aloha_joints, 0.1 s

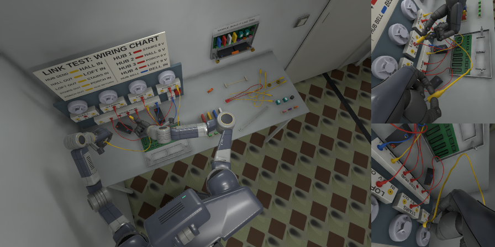R joints 39 83 -88 103 45 -52 -111, 614 -71 327, 97 26 0, -7 25 -97, 0, tips 14 38 124, 16 55 126, 7 44 67, -10 42 60, -21 41 54. L joints 11 73 -26 59 52 -106 -38, 596 117 319, -8 15 -98, -42 89 17, 1, tips 18 -34 106, 19 -55 108, 7 -45 63, -10 -43 56, -22 -42 51. Torso joints 690. Base. Camera 66 -52 1474, 31 -18 -93, -57 -82 -3
[0.191, 1.270, -0.457, 1.037, 0.908, -1.850, -0.672, 0.01, 0.018, -0.034, 0.106, 0.019, -0.055, 0.108, 0.007, -0.045, 0.063, -0.010, -0.043, 0.056, -0.022, -0.042, 0.051, 0.685, 1.447, -1.537, 1.797, 0.784, -0.916, -1.946, 0.00, 0.014, 0.038, 0.124, 0.016, 0.055, 0.126, 0.007, 0.044, 0.067, -0.010, 0.042, 0.060, -0.021, 0.041, 0.054, 0.690, 0.000, 0.000, 0.000]

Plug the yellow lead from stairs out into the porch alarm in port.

[0.191, 1.270, -0.457, 1.036, 0.908, -1.849, -0.673, 0.00, 0.019, -0.047, 0.100, 0.022, -0.042, 0.099, 0.007, -0.044, 0.063, -0.010, -0.043, 0.056, -0.022, -0.042, 0.051, 0.682, 1.445, -1.537, 1.796, 0.780, -0.920, -1.940, 0.00, 0.015, 0.044, 0.123, 0.017, 0.049, 0.124, 0.007, 0.044, 0.068, -0.010, 0.042, 0.060, -0.021, 0.041, 0.054, 0.690, 0.000, 0.000, 0.000]
